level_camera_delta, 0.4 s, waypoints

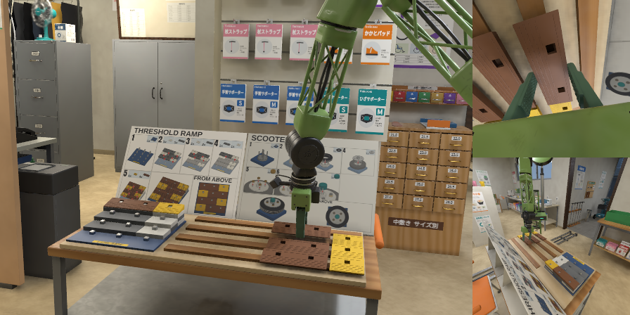R 193 432 1242, 5 98 21, 23 -21 95, 56. Base. Camera 478, 1 19 98, 100 -3 0

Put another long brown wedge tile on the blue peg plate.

R450451508500500500491 B500500500
